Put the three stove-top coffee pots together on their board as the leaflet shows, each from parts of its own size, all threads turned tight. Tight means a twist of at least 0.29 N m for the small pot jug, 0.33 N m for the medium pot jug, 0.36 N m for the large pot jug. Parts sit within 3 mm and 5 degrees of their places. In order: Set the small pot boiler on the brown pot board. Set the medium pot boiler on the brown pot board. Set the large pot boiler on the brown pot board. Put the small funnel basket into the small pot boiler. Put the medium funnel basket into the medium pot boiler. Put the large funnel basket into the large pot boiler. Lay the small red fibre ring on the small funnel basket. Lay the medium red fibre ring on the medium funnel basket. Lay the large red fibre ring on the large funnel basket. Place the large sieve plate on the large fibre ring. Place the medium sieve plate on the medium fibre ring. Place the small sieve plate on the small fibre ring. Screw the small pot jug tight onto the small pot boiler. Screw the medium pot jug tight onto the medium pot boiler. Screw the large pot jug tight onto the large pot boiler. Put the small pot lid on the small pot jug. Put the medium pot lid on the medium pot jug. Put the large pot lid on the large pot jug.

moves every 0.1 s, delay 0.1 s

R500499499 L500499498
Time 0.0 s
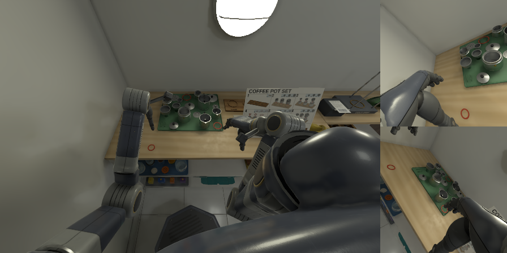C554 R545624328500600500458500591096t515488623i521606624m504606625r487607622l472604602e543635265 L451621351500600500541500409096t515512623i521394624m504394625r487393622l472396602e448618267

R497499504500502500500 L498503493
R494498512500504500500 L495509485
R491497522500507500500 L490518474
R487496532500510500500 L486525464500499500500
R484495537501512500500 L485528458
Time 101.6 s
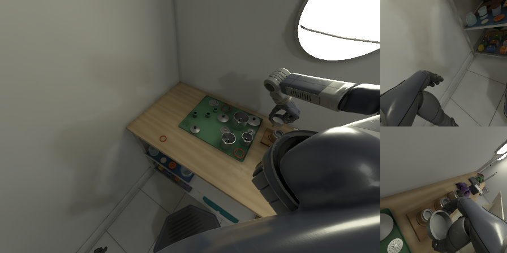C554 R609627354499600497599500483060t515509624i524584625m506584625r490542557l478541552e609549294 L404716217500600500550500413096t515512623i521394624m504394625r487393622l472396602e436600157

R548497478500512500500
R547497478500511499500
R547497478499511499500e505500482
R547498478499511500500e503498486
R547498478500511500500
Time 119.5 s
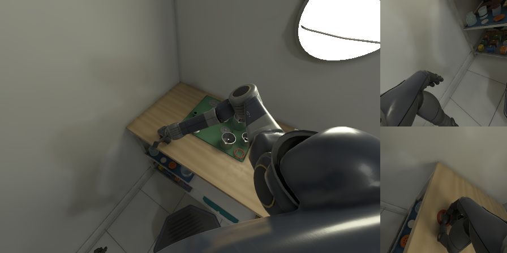C554 R462675353500600500432500573000t517537606i519552608m506543572r490540564l479539558e546581335 L405716217500600500550500413096t515512623i521394624m504394625r487393622l472396602e437600157

R504489501500501500500m500500497r500500497
R508480505500503500500m500500497l500500498
R518476514500509500500m500500497r500500497l500500498
R529477521499514499500e521483501
R534480524499516499500m500500497r500501497l500501498e521483500
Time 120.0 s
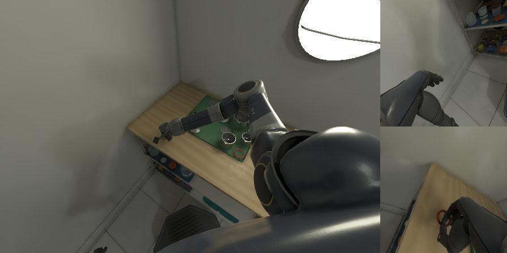C554 R466668356500600500437500578000t517537606i519552608m506543568r490540560l479540554e551576336 L405716217500600500550500413096t515512623i521394624m504394625r487393622l472396602e437600157

R534484523499517499500e519485499
R534487521499517499500m500500497l500501498e518488498
R534489520498517500500m500501498r499501499e517491497
R534490519498517500500
R534490517499516499500
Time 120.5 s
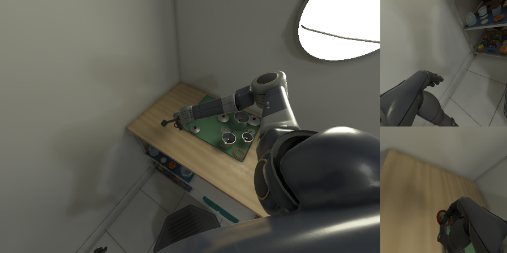C554 R484660369500600497465503594000t517537606i519552608m506544564r490541557l479541552e562569335 L405716217500600500550500413096t515512623i521394624m504394625r487393622l472396602e436600157

R534491516499516499500m500501499r500501499l500501499e514493496
R534491515499517499500e513492496
R535492514499517500500e514493495
R535493512499516500500
R535493511498516499500
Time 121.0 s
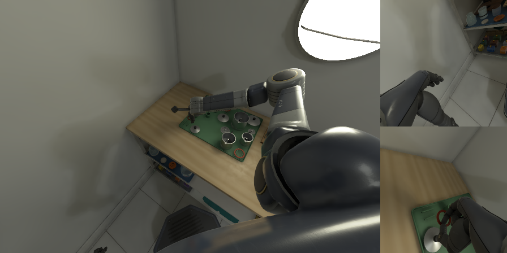C554 R503655378499600494496505600000t517537606i519552608m506545562r490542556l478542551e570565332 L405716217500600500550500413096t515512623i521394624m504394625r487393622l472396602e436600157

R534493509498517500500
R534493508499517500500e512497494
R534494507499517500500e512493494
R534494506499517500500
R535494504499516500500
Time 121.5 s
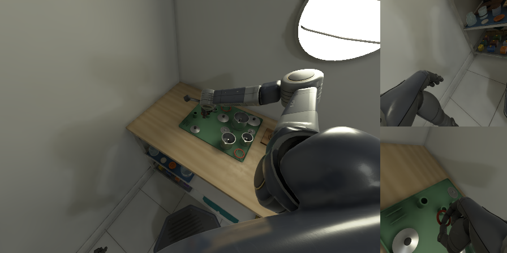C554 R522652383497600492528508596000t517537606i519552608m506545562r490542556l478542551e578563328 L405716217500600500550500413096t515512623i521394624m504394625r487393622l472396602e436600157

R535495503499516501500
R534495502498517501500e512497492
R534495500498517500500e509495494
R534495499499516500500e511496492
R535496497499516501500e512498491
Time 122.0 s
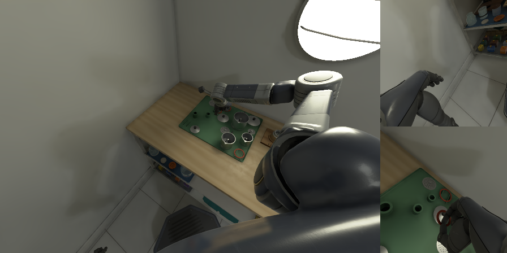C554 R540649385493599491557511582000t517537606i519552608m506545562r490542556l478542551e585562324 L405716217500600500550500413096t515512623i521394624m504394625r487393622l472396602e436601157

R535495496499517501500e513496490
R535496494499517500500
R534496493499517501500
R534496492499516501500
R535497491499516501500e512497488
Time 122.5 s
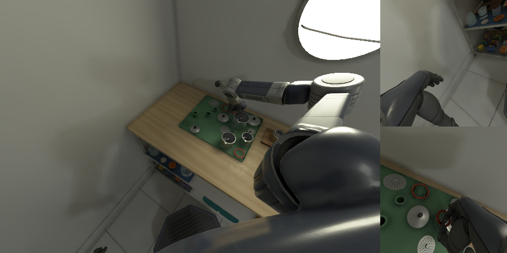C554 R560647383489599492579514559000t517537606i519552608m506545562r490542556l478542551e592560318 L405716217500600500550500413096t515512623i521394624m504394625r487393622l472396602e436600157

R535497489500517501500
R535497488500517501500
R534498486499516501500
R534498485499516501500
R534498484500517501500e513498485
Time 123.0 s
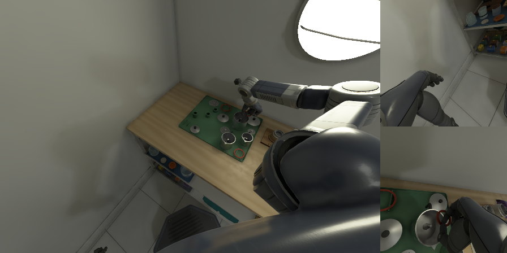C554 R579646378484599495594516531000t517537606i519552608m506545562r490542556l478542551e600560310 L405716217500600500550500413096t515512623i521394624m504394625r487393622l472396602e436601157

R535498483500517501500e511496483
R535499481499517501500e511498483
R535500480499516501500e512501482
R534501479500516502500e512501480
R534502478500517501500e511500480
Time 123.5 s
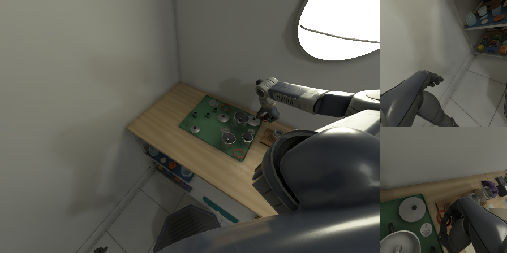C554 R596646370481598499598519503000t517537606i519552608m506545562r490542556l478542551e606560301 L405716217500600500550500413096t515512623i521394624m504394625r487393622l472396602e436601157

R531503478500516501500e509501482
R527505480500513501500e507503484
R521508484500510501500e505503488
R514509489500507500500e503505492
R506505494
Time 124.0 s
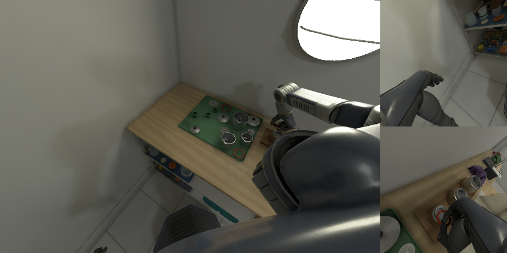C554 R614649358479598506594522474000t517537606i519552608m506545562r490542556l478542551e610561292 L404716217500600500550500414096t515512623i521394624m504394625r487393622l472396602e436601157

hold
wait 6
R499500499
hold
hold
R499499500
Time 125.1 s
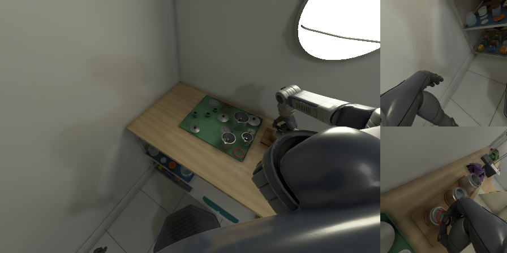C554 R615650357480598506594521472000t517537606i519552608m506545562r490542556l478542551e611562291 L404716217500600500550500413096t515512623i521394624m504394625r487393622l472396602e436600157

R500500500500502500500
R501502499500504498500
R502504499500504497500
R502506500499504497500
R502506500499505497500
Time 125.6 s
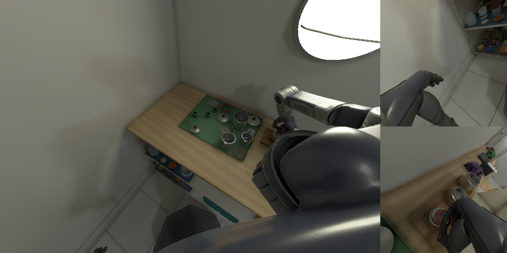C554 R616651357482598507593519467000t517537606i519552608m506545562r490542556l478542551e610562292 L404716217500600500550500413096t515512623i521394624m504394625r487393622l472396602e436600157

R502505499499504496500
R502504499499504497500
R501504500499503498500
R501505500499502498500
R500507499
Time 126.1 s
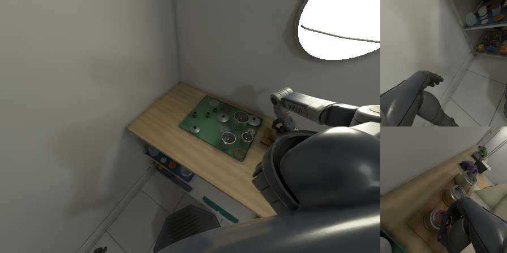C554 R617654357488599506591513460000t517537606i519552608m506545562r490542556l478542551e608565296 L404716217500600500550500413096t515512623i521394624m504394625r487393622l472396602e436600157

R500507499500501500500
R500505499
R500503499
R502501498
R503500498
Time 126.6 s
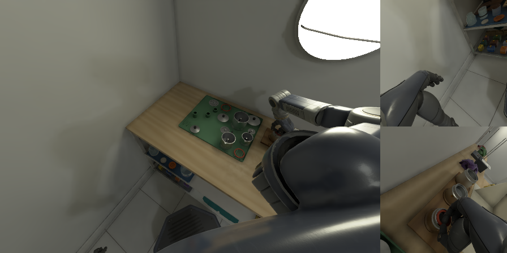C554 R618658357489599505590513459000t517537606i519552608m506545562r490542556l478542551e608567297 L404716217500600500550500413096t515512623i521394624m504394625r487393622l472396602e436600157

hold
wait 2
Rt501503499i501497498
R500498499t500499500i500499500
Rt500498500i500502500
Rt500497500i499503500
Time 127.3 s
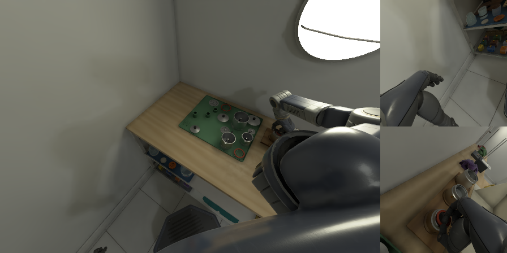C554 R619657356489599505590512459000t517537607i519552608m506545562r490542556l478542551e608567296 L404716217500600500550500413096t515512623i521394624m504394625r487393622l472396602e436600157

Rt500494500i499509500m500500502r500499501l500499501
Rt500497500r500497503l501497503
Rm500498507r500499506l500499504
Rm500498508r500499505l501498504
Rm500499508l500499505
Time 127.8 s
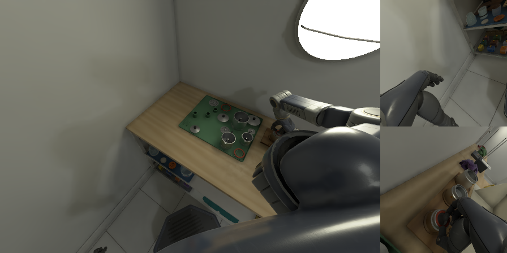C554 R619657356489599505590513459005t517532606i518561608m506544567r490540560l478540554e608567296 L404716217500600500550500413096t515512623i521394624m504394625r487393622l472396602e436600157

Rm500500505r500500502
R499498499i500500499r500500502l500500503
Rr500500502
Rr500500502l501500502
Rr500500502
hold
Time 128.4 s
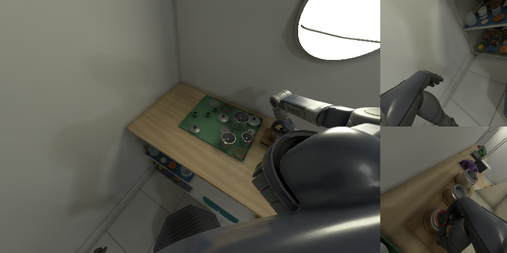C554 R619657356489599505590513459005t517532606i518561608m506543574r490540565l479539559e608567296 L404716217500600500550500413096t515512623i521394624m504394625r487393622l472396602e436600157

R498494500i500501500e500495501
R494485501500499499500e500488502
R481479502500496499500e500484502
R462480503499493498500m500500501e497485507
R450485501499490498500e494489513
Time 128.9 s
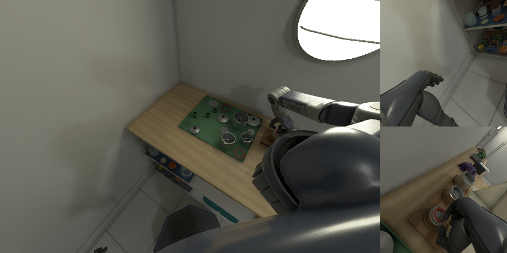C554 R613651357490599505592511462005t517532606i518562608m506543574r490540566l479539560e608563297 L404716217500600500550500413096t515512623i521394624m504394625r487393622l472396602e436601157

R446489497499488497500
R446493491499488497500
R448497484499488498500e492498512
R451501476499487498500e494500511
R455505470500487497500e493503511
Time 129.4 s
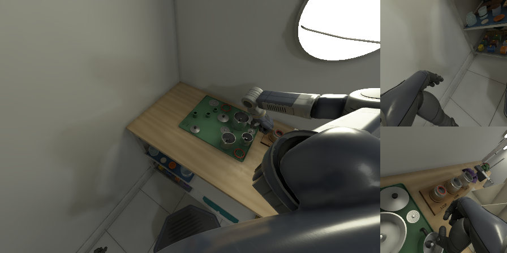C554 R584647352494600501599506484005t517532606i518562608m506543574r490540566l479539560e605559303 L405716217500600500550500413096t515512623i521394624m504394625r487393622l472396602e436600157

R459509465500488497500e492508511
R464513461499489498500e492513510
R472519461499490498500e496524504
R479524466500492498500e498536498
R486525475500495499500e498539493
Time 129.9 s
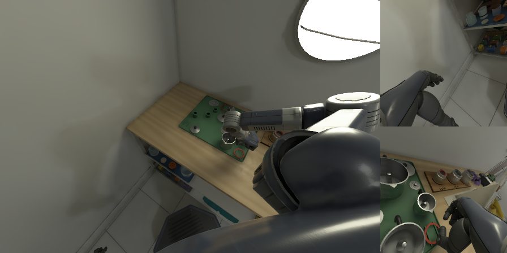C554 R565655333500600500600500506005t517532606i518562608m506543574r490540566l479539560e601566308 L405716217500600500550500413096t515512623i521394624m504394625r487393622l472396602e436600157

R493523486500497500500e499533490
R497517494e499523491
hold
R500501499
hold
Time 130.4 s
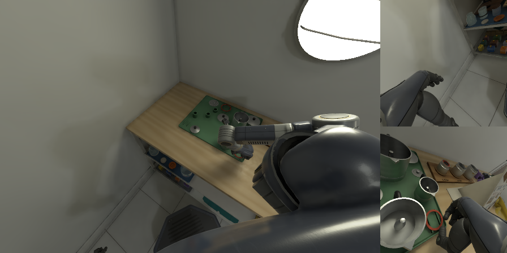C554 R562663328500600500600500510005t517532606i518562608m506543574r490540566l479539560e600580304 L405716217500600500550500413096t515512623i521394624m504394625r487393622l472396602e436600157

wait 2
R496506505
R492512510
R494515508
R498515503e495514498
R500513500e498515494
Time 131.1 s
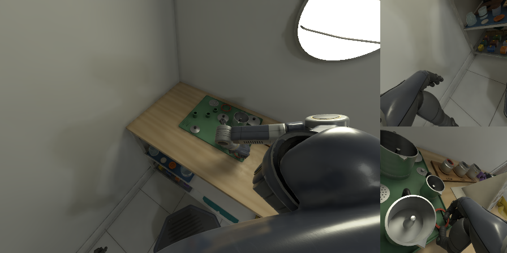C554 R560668330500600500600500510005t517532606i518562608m506543574r490540566l479539560e597584306 L405716217500600500550500413096t515512623i521394624m504394625r487393622l472396602e436601157

R501509499e499513493
R500504499500500500500e500506496
Re500501499
hold
hold
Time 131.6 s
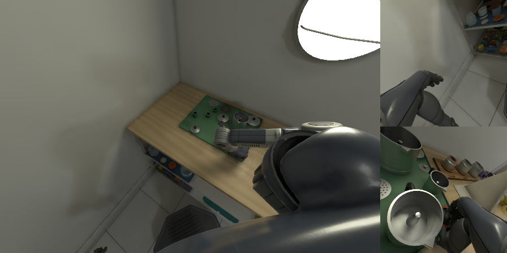C554 R559672331500600500600500510005t517532606i518562608m506543574r490540566l479539560e597589304 L405716217500600500550500413096t515512623i521394624m504394625r487393622l472396602e436600157

Rt500504500i500496500
Rt500505500i500495500
hold
Ri500495500
Ri500495500
Rt500501500i500495500
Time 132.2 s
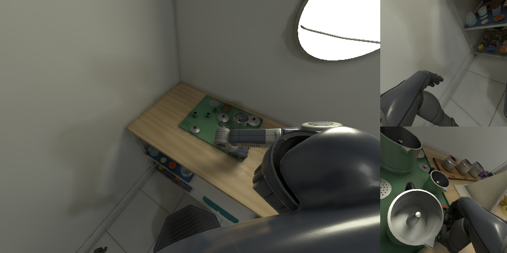C554 R559672331500600500600500510000t517537607i518557608m506543574r490540566l479539560e597589304 L405716217500600500550500413096t515512623i521394624m504394625r487393622l472396602e436600157

Rt500502500i500495500
Rt500503500i500497500
Rt500500499i500499499
Rt501502498i501497498m500500499r500500499l500501499
Rt501505496i501495496m500500497r500500497l500500497
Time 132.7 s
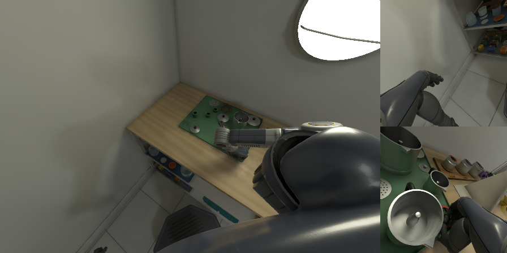C554 R559672331500600500600500510000t517538607i519553609m507543574r490540566l479539560e597589304 L405716217500600500550500413096t515512623i521394624m504394625r487393622l472396602e436600157

Rl501500497
Rt501506497i501494497m500500497r500500497l501500497
R500498499m500500497r500500497l501501497
R501488500m500500497
R502475502m500500497r500500497l500500498
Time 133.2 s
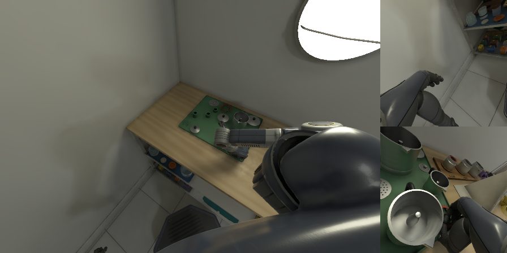C554 R559672331500600500600500510000t517537606i519552608m507543571r490540562l479539556e597589304 L405716217500600500550500413096t515512623i521394624m504394625r487393622l472396602e436600157

R505463509500502500500m500500497r500500497l500500498
R510456517500504501500e510476499
R517458526500506502500m500500497r500501498l500501498e510473499
R523464533500507502500
R528472537500509502500
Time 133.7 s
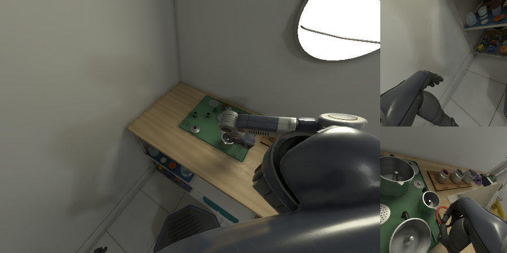C554 R564652338499600500600501504000t517537606i519552608m507543566r491540558l479540553e602578303 L405716217500600500550500413096t515512623i521394624m504394625r487393622l472396602e436600157

R532479538500510503500m500501498r499501499l500501499
R537485536500512503500e503488499
R542488532501513503500e502489500
R547493525501513503500m500501499r500502499e504495495
R551498517502514503500e505499492
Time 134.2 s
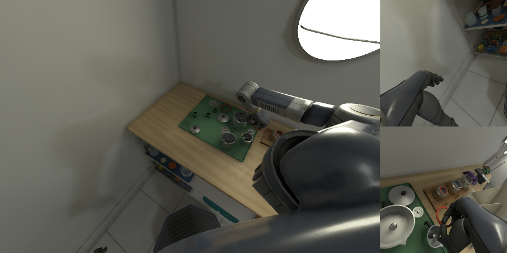C554 R583641358493600501598507483000t517537606i519552609m507544563r490541557l478541551e604571302 L405716217500600500550500413096t515512623i521394624m504394625r487393622l472396602e436600157

R552502507502515503500e506499490
R553504498502515503500e508500485
R553506488502514503500
R550508480502513503500
R547509473502512502500
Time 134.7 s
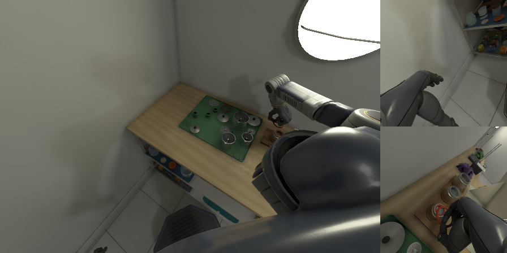C554 R611643361488599506589514457000t517537606i519552609m507545563r490543556l478541551e608571295 L404716217500600500550500413096t515512623i521394624m504394625r487393622l472396602e436600157

R545509470502512502500e510502472
R539508469502510502500
R533507471501508501500
R524506476501506501500
R516504483501504500500
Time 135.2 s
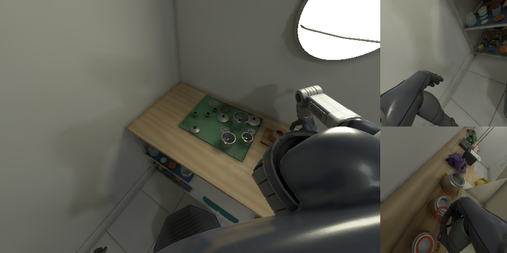C554 R634648346485598512578519441000t517537606i519552609m507545563r490543556l478541551e612573281 L404716217500600500550500413096t515512623i521394624m504394625r487393622l472396602e436600157

R508501491
R502500497
hold
hold
R501500500499503499500
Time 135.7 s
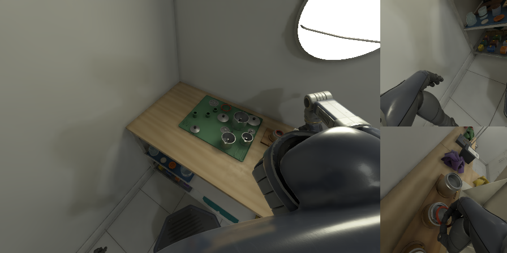C554 R639649342485598513576520438000t517537606i519552609m507545563r490543556l478541551e613574277 L404716217500600500550500413096t515512623i521394624m504394625r487393622l472396602e436600157

R503501501498506499500
R504502502498507499500
R503503501499506498500
R502503500499505498500
R503504500499504499500
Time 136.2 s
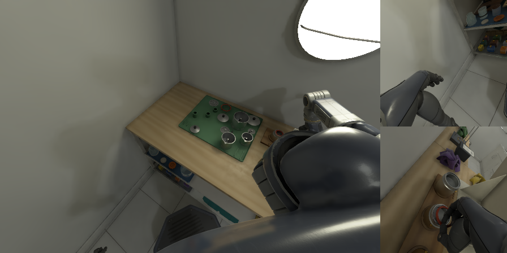C554 R641650342488599512570517431000t517537606i519552609m507545563r490543556l478541551e612575281 L404716217500600500550500413096t515512623i521394624m504394625r487393622l472396602e436600157

R502505500499502499500
R500507500e498501504
R500507500500501500500e499499504
R500505499e499501502
R501502498
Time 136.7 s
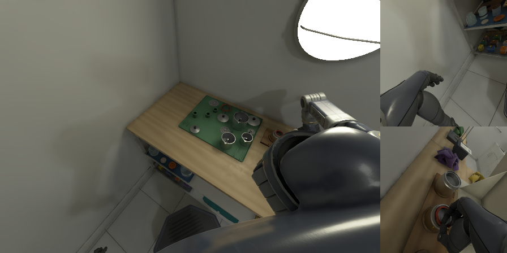C554 R642654343490599511567515428000t517537606i519552609m507545563r490543556l478541551e611576284 L404716217500600500550500413096t515512623i521394624m504394625r487393622l472396602e436600157

R502499497
R501499497
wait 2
Rt501504498i501496497
Rt500501499i500498499
Rt500499500i500501500
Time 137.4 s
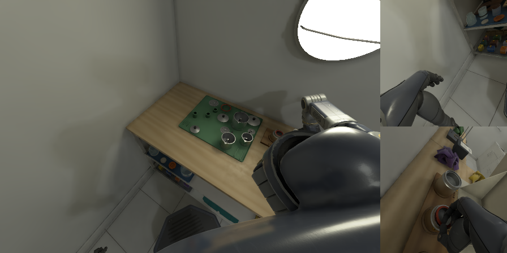C554 R643655342490599511567515428000t517537607i519552608m507545563r490543556l478541551e611577284 L404716217500600500550500413096t515512623i521394624m504394625r487393622l472396602e436601157

Rt500498500i500502500
Rt500496500i500504500
Rt500494500i499509500m500499503r500499502l500499502
Rt500497500i499507500m500499507r500497503l500499504
Rm500498507r500499505l500499503
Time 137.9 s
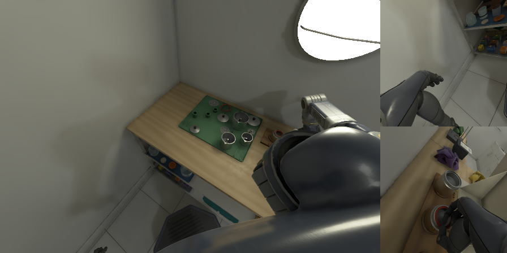C554 R643655342490599511567515428004t517533606i519559608m507545564r490542557l478541552e611577284 L404716217500600500550500413096t515512623i521394624m504394625r487393622l472396602e436601157

Rm499499507r500499503l501499505
Rm499500505r500500502
Rr500500502l501499504
Rr500500502l500500502
Ri500500499m500500501r500500502
R499498500i500501499r500500502l500500501
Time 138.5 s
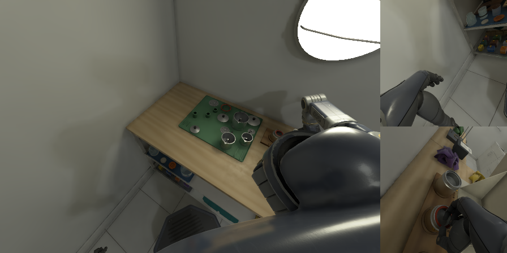C554 R643655342490599511567515428005t517533606i518561608m506544573r490541563l479539559e611577284 L404716217500600500550500413096t515512623i521394624m504394625r487393622l472396602e436601157

R496490502500498500500r500500502
R492482506500496499500r500500502
R482482513499491499500
R472486521499486499500r500499501
R468491525499483499500e497494514
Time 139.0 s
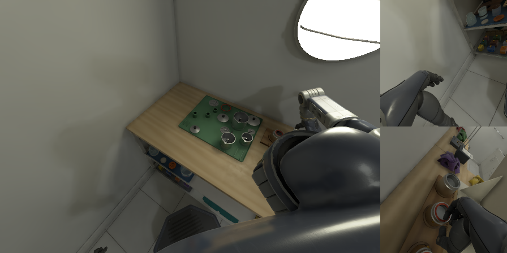C554 R637649346490599509574514435005t517532606i518562608m506543574r490541565l478539560e611574284 L404716217500600500550500413096t515512623i521394624m504394625r487393622l472396602e436601157

R468493526499483499500e496493515
R468495525499483499500e495495516
R468496525499483499500e494496516
R468497525500483498500e493496517
R468498525500484498500
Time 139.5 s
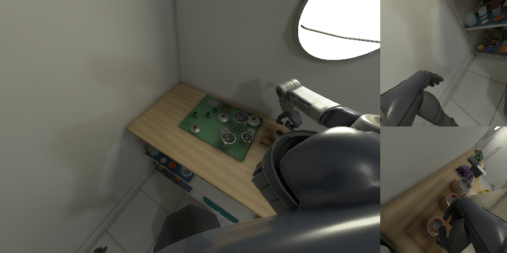C554 R620645360490599504592511462005t517532606i518562608m506543574r490540566l479539560e609571293 L404716217500600500550500413096t515512623i521394624m504394625r487393622l472396602e436600157

R467499524500484499500
R467500524500483499500
R468500525500483499500
R468500525500483498500e487497521
R468501524500484498500e487496519
